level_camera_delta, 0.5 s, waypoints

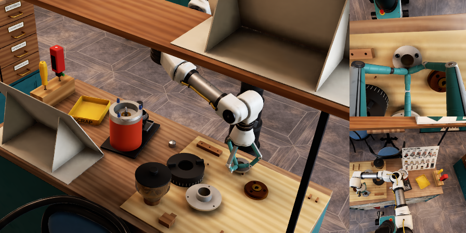R 289 1140 1274, 0 100 0, 40 0 -92, 2, tips 0 -7 165, 8 4 167, -7 4 167. Base. Camera 1991, 4 58 81, 100 -6 0

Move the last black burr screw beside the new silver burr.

R500507500500500500498t500504497i493496496m507497496 B500500500
